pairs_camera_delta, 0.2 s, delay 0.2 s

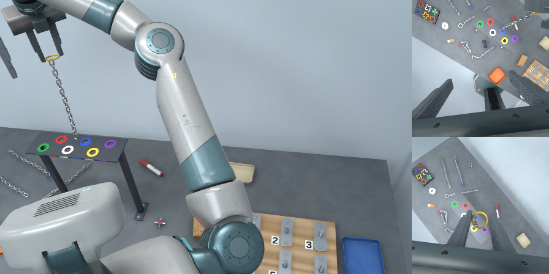R -421 -227 1017, -10 47 88, 85 -43 32, 38. L -496 -120 824, 8 71 70, 87 -39 29, 128. Base. Camera 1199, -8 -70 -70

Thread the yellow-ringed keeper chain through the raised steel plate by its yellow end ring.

R: position x=-8 y=+0 z=+1 rotation rx=+0.2 ry=-0.2 rz=+0.2 grip=-38 | L: position x=+0 y=+0 z=+0 rotation rx=+0.0 ry=-0.1 rz=+0.1 | base forward=+0 left=+0 turn_left=+0.0
